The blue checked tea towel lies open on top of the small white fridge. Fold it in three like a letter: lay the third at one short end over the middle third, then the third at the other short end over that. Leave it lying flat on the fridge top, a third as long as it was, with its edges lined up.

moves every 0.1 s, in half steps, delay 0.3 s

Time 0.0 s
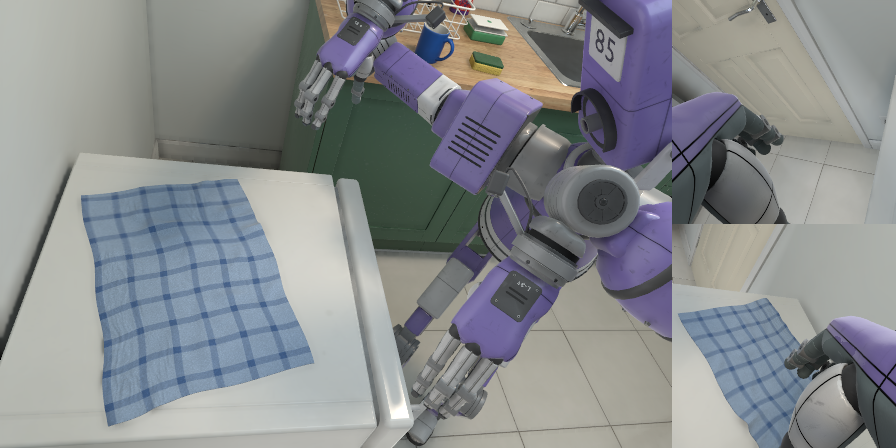C545 R525605414500600500440500420096t515488623i521606624m504606625r487607622e544610486 L561615316500600500560500580096t515512623i521394624m504394625r487393622e643584304

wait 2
Ri501500500r500489501
Ri502500500m501500500r500458494
Ri502500500m502500500r502437467
Rm502500500r503450448
Rr502478458
Rr501496479
Rr500499493
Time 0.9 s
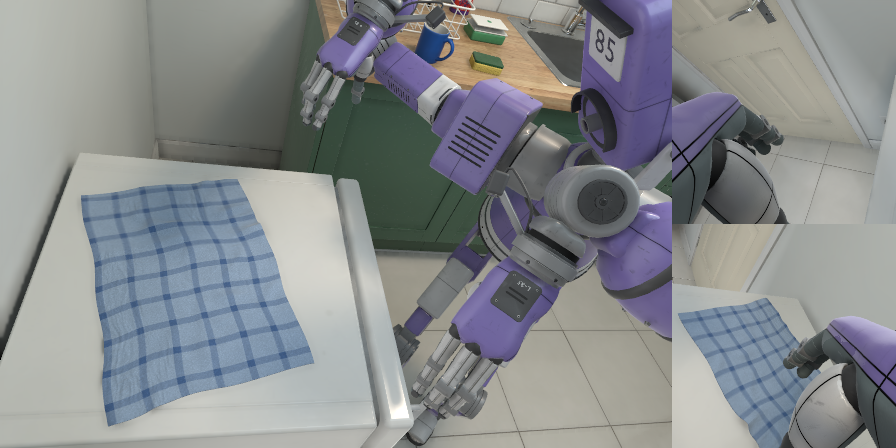C545 R525606414500600500440500420096t515488623i523605624m505606625r488562613e544610486 L561615316500600500560500580096t515512623i521394624m504394625r487393622e643584304

Ri500498501r500500495
R500504490500496500500t500506501i500491501m500494500
R498510475500492500500t500511501i500486501m500488500r500501498
R499520453500486500500t500511501i501488500m500488500
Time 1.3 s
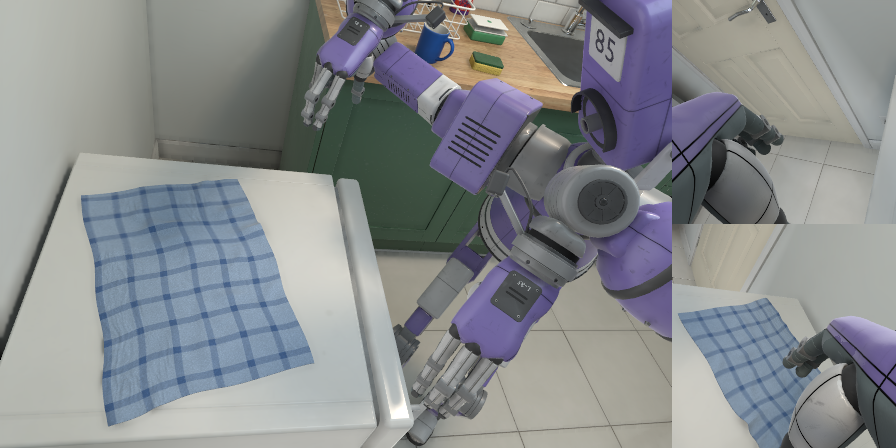C545 R525606414500600500440500420096t515488623i523606624m506606625r490539570e544610486 L561615316500600500560500580096t515512623i521394624m504394625r487393622e643584304

R498530433500478500500t500512500i501490500m500488500
R498536420500474500500t500513500i500489500m500488500
R499538416500472500500t500512500i500489500m500488500
R499538418500474500500t500513500i500489500m500488500
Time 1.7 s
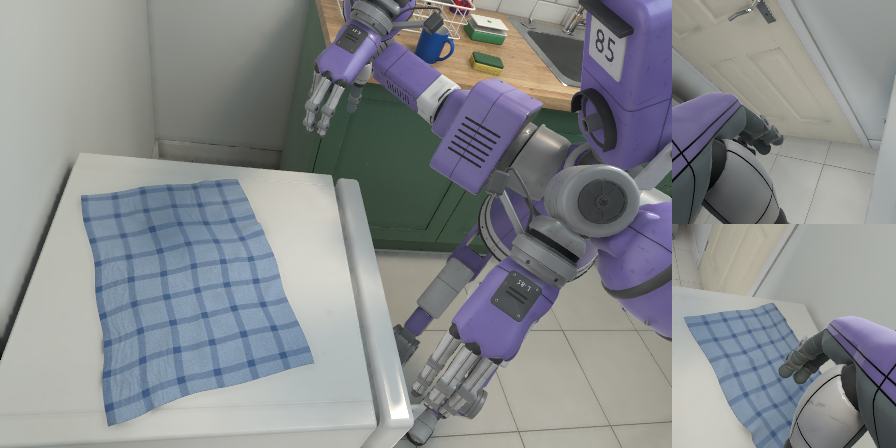C545 R525608409500600500444500417081t515498624i523592626m506596625r490540566e542610484 L561615316500600500560500580096t515512623i521394624m504394625r487393622e643584304

R497538418500474500500t500511500i500495500m500489500
R497542420500472500500t500508500i500494500m500495500
R498542422498472500500t500502500m500496500
R498546420498472500500t500499500i500499500m500499500
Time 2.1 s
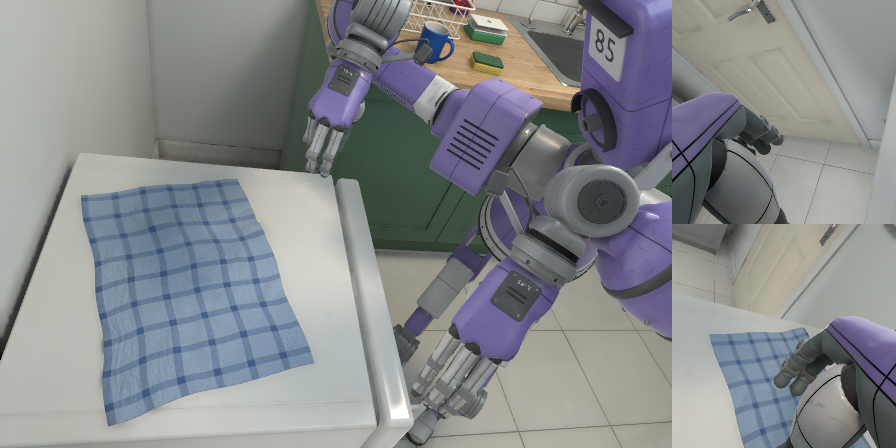C545 R525615392500600501461501408052t515512624i524579626m506581625r490540566e535608477 L561615316500600500560500580096t515512623i521394624m504394625r487393622e643584304

R498546422498474502500t500506499i500496499m500495499r500500499
R498548424500474502500t500502500i500499500m500499500r501500500e477496447
R499550427500474500500t500505499i500497499m500497499r500500499e477492447 Le500500500
R499552427500474500500t500498500i500501500m500501500r500500501
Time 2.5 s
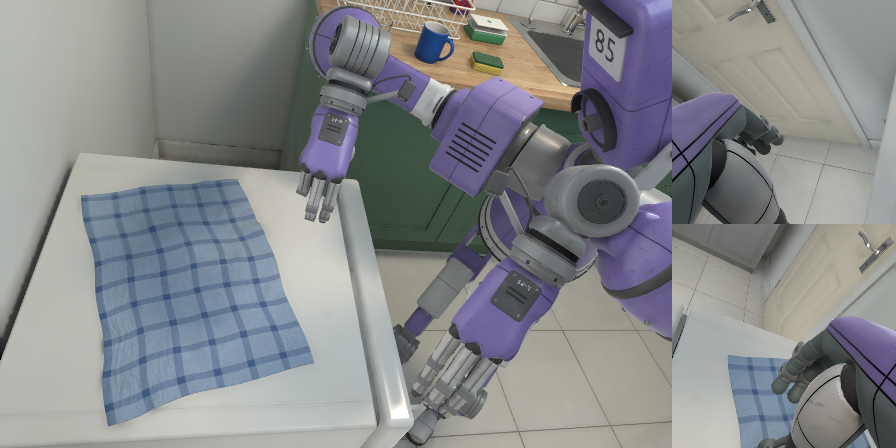C545 R524624376501600501481501402040t515519624i524573626m506574625r490540566e528607466 L561615316500600500560500580096t515512623i521394624m504394625r487393622e643584304

R499556431498474500500
R498560433498472500500e482502446
R498564436500472500500e484498444
R498560445500476502500i500501500e487494449
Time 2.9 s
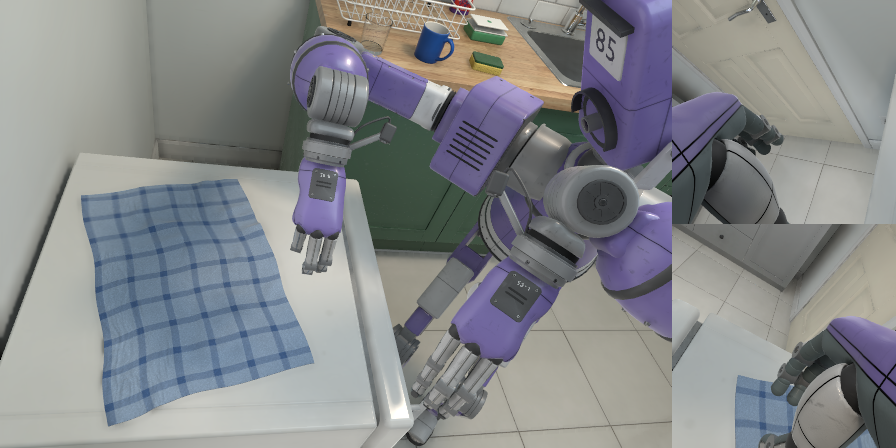C545 R524635360500600502500502400033t515523624i524571625m506571625r490540566e523606454 L561615316500600500560500580096t515512623i521394624m504394625r487393622e643584304

R500558457500480502500
R499546471498484500500
R500536480498488500500e496500477
R500522490500492500500
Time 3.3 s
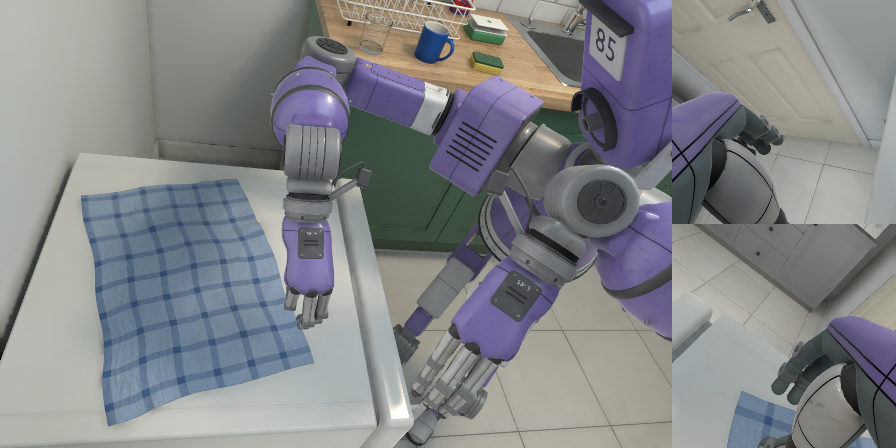C545 R524648346500600502519502402037t515521624i524572625m506573625r490540567e520606442 L561615316500600500560500580096t515512623i521394624m504394625r487393622e643584304

R499508496
R500502500
hold
hold
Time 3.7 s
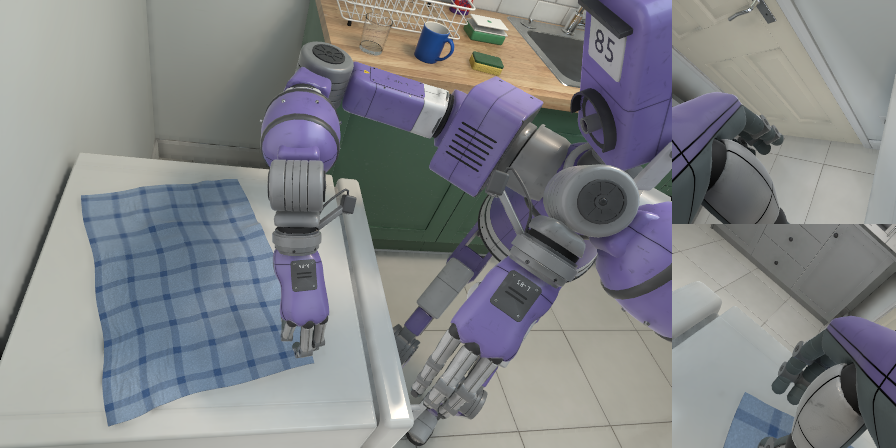C545 R524656342500600501529501404037t515520624i524573625m506573625r490540567e519606437 L561615316500600500560500580096t515512623i521394624m504394625r487393622e643584304

R498512498
R493528495498502500500
R493542495
R496546497
R500538500
